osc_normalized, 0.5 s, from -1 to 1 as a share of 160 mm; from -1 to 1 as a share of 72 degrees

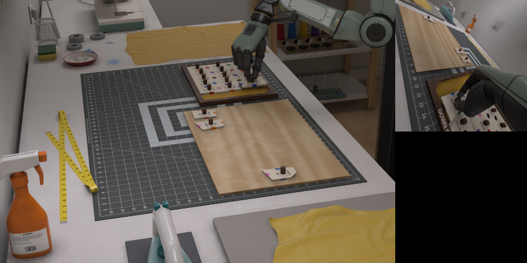R 370 -310 48, 0 0 -100, 100 6 0, 0, tips 20 42 148, 22 69 150, 8 54 75, -13 51 67. Base. Camera 1790 1010 795, -60 -67 -44, -73 68 -5

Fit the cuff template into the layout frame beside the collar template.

[-0.009, -0.006, -0.039, 0.000, 0.000, -0.007, 1.00, 0.000, 0.000, 0.000, 0.000, 0.000, 0.000, 0.000, 0.000, 0.000, 0.000, 0.000, 0.000, 0.000, 0.000, 0.000]
